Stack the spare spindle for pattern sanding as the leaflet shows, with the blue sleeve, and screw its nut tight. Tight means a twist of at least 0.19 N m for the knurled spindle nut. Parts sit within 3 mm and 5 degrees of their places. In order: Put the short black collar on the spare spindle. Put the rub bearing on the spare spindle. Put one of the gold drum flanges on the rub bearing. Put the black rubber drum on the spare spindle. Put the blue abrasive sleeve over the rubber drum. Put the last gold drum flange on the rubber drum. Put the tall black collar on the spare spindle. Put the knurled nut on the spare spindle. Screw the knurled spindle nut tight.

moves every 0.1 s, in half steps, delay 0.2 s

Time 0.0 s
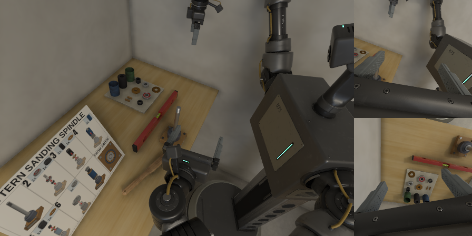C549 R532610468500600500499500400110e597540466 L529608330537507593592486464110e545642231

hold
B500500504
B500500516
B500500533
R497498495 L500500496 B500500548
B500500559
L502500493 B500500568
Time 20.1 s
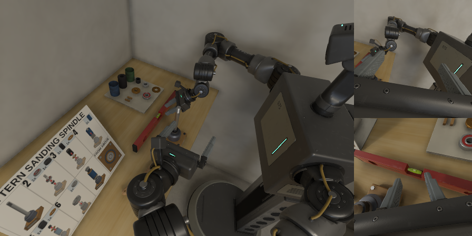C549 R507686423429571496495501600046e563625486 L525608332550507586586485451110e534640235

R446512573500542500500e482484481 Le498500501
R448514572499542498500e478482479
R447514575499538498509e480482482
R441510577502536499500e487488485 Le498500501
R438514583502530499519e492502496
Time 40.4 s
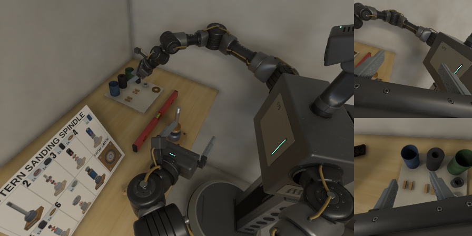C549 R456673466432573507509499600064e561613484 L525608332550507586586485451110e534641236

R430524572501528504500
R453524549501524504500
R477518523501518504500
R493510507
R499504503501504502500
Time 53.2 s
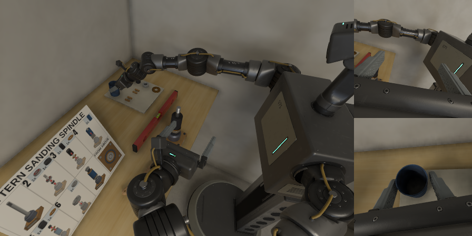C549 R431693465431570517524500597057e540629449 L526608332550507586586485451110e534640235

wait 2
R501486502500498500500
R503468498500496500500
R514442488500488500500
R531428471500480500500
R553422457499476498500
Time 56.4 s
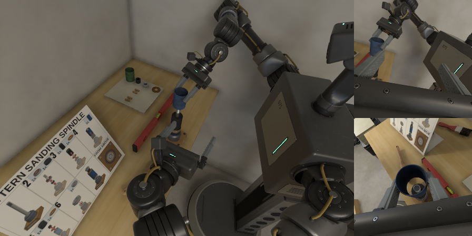C549 R519633391446570454436500577053e569584483 L526608332550507586586485451110e534640235

hold
hold
hold
R499500498
hold
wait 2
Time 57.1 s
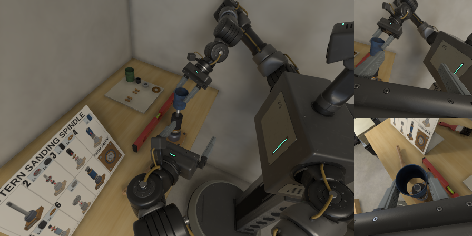C549 R519634391446570454436500577053e568584483 L526608332550507586586485451110e534640235

R501514502
R501530502
R501552502e488526501
R500564500
R500562500
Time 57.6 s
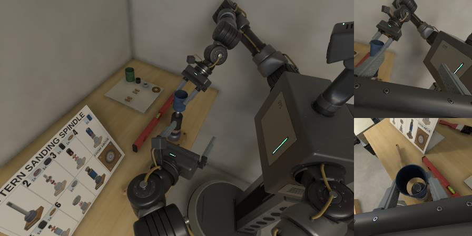C549 R519638391446570454436500577053e568586483 L526608332550507586586485451110e534640235

R500548500
R500534500
R502528499
R502534499
R502546499
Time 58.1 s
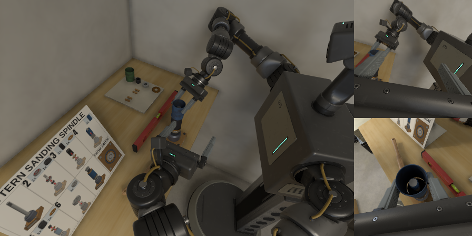C549 R519650391446570454436500577053e564594484 L525608332550507586586485451110e534640235

R500554500
R500556500500500500500
R500550500
R500544500
R500532500
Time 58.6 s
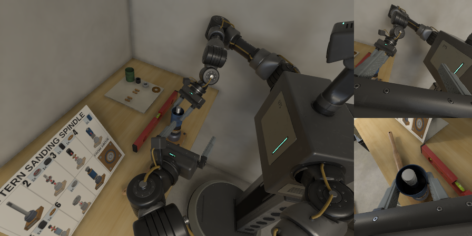C549 R519662391446571454436500577053e562604484 L525608332550507586586485451110e534640235

R500522500e497512499
R500510500
hold
hold
R502500499500500500515
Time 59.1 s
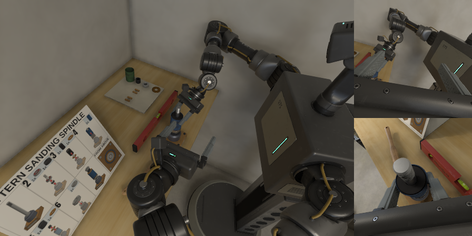C549 R519669391446570455436500577053e561610484 L526608332550507586586485451110e534640235

hold
hold
R500500500
hold
hold
R501492502
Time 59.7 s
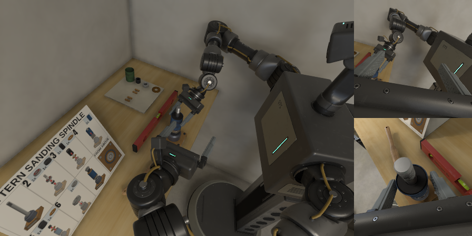C549 R519669391445570455436500577068e561610484 L526608332550507586586485451110e534640235

R504476502
R506448505
R509418506
R508400512
R504394519
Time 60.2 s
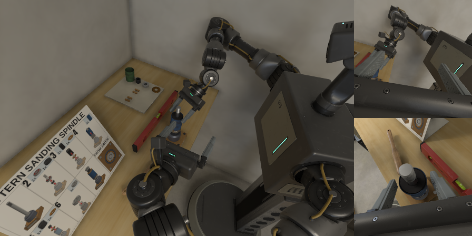C549 R520662392445570454436500577068e562606485 L525608332550507586586485451110e534640235

R490412536501510497500
R470444555499524496500e534452511
R454474570499536496500
R448494579501540494500
R450508583501540494500
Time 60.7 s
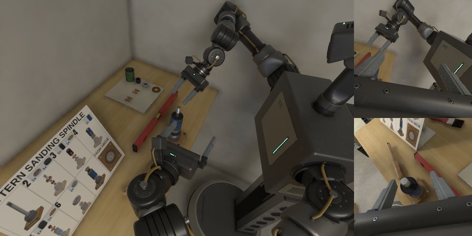C549 R517641401442571460444501583068e570589487 L526608332550507586586485451110e534640235

R453518583499540496500
R460530583499540496500
R466538581499540496500
R473548581501540494500
R477554579501540494500
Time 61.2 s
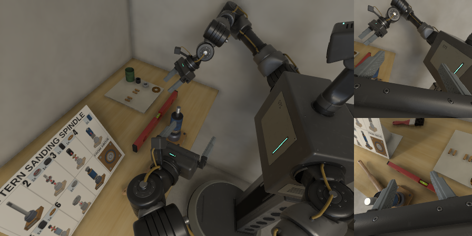C549 R505645421436574481476504597068e574590490 L526608332550507586586485451110e534640235

R479558580501540494500e494520502
R479560580499540496500e493522500
R479560580499540496500e493522500
R481558578501540494500
R482558580501540494500
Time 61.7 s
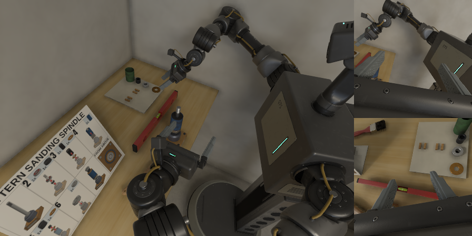C549 R500659442437577503511504599068e573596491 L526608332550507586586485451110e534640235

R481558578501540494500
R481560578501540497500
R483558577501538497500
R482562580501538494500
R481568586501538494500
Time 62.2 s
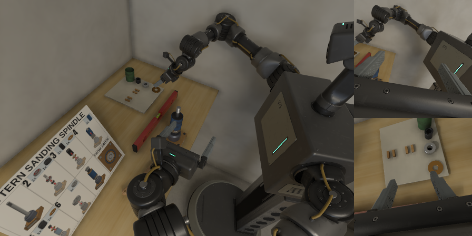C549 R495674462445580524544503590068e570603491 L526608332550507586586485451110e534640235

R484568579499536496500
R488562564499536496500
R493546539501530497500e471520476
R498530518501524497500e473510475
R501514504502514499500
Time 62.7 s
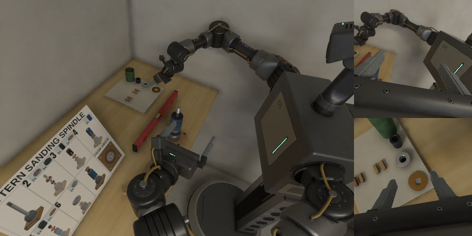C549 R491691481459582540571501571068e565612488 L526608332550507586586485451110e534640235

hold
hold
hold
hold
hold
